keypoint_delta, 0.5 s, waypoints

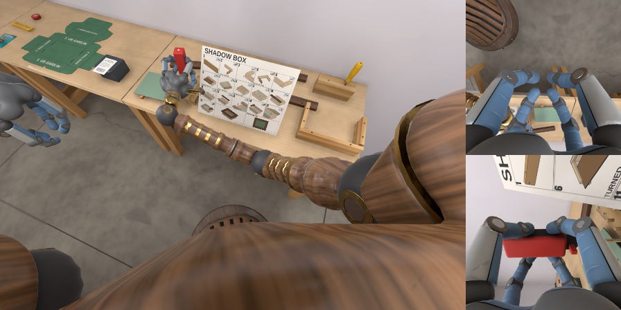R -223 543 696, 8 1 100, -74 67 5, 46, tips 0 -36 177, 30 -9 175, -10 29 173, -34 6 175. L -500 416 262, 0 100 0, -90 0 -44, 27, tips 0 23 179, 23 0 179, 0 -23 178, -24 0 179. Base. Camera 743, 0 91 42, 100 0 0

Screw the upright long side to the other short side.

R500509501489510500512489499t501528486i463510474m507462473r538487475 L500500500496500498504500502t500500500i500500500m500499500r500500500 B500500500
